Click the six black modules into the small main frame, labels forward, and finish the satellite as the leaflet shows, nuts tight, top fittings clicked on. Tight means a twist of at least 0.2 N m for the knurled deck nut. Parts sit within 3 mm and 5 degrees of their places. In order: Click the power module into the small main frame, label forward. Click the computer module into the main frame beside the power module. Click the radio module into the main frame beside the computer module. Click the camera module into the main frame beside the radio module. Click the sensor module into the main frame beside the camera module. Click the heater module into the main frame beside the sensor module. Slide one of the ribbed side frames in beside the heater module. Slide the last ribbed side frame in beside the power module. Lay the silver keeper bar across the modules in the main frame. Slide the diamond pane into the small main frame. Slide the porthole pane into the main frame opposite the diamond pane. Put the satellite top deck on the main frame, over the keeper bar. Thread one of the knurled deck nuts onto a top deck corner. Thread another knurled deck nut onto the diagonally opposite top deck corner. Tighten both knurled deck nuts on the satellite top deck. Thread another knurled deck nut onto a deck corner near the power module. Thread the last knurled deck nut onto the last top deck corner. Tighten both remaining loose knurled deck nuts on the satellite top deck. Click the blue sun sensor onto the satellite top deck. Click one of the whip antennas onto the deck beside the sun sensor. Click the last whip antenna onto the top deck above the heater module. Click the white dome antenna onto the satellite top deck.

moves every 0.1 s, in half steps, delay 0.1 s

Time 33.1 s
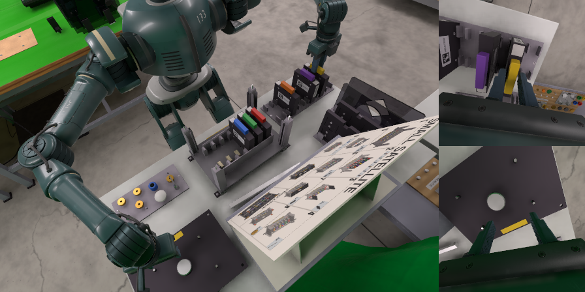C558 R449666268501600500406501465063e389608316 L576664432500600500581500558014e562607506

hold
hold
L500494500
L500482500
L502458498
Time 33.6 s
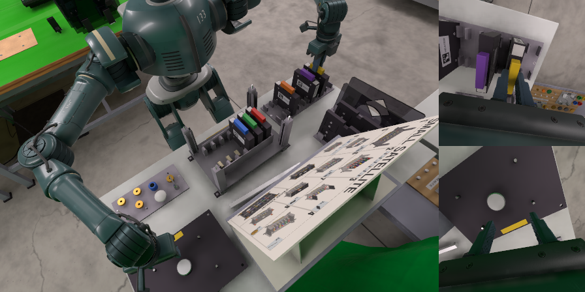C558 R449666268501600500406501465063e389608316 L576664432500600500581500558014e562607506

L502430494
L509408485
L520394469
L520394453
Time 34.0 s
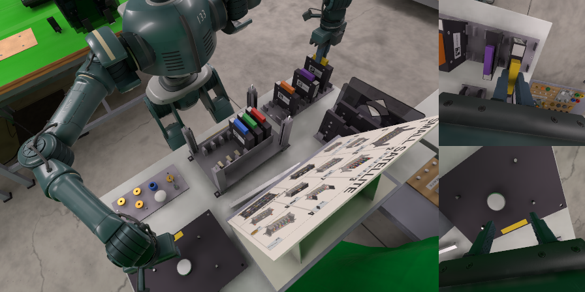C558 R449666268501600500406501465063e389608316 L577650431500600500581500558014e563606504

L502400440e540472425
L473418434e534466422
L439440431e528466426
L415460431e522466425
